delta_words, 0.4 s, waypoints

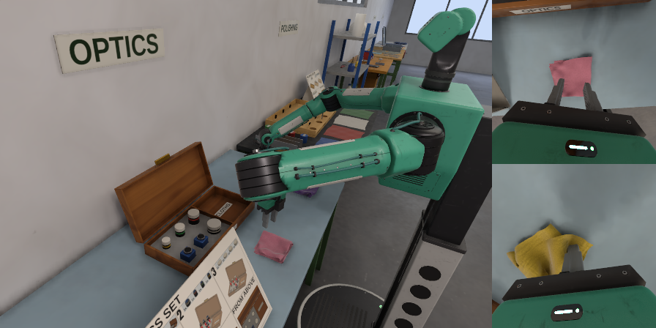R 139 815 1404, -2 100 0, 69 1 73, 0. L 132 720 871, 1 100 0, 67 -1 74, 39. Base. Camera 829, 3 48 88, 100 -6 0

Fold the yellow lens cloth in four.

R right 3 up 31 away 2 cw 8 open 15 L right 0 B500500500
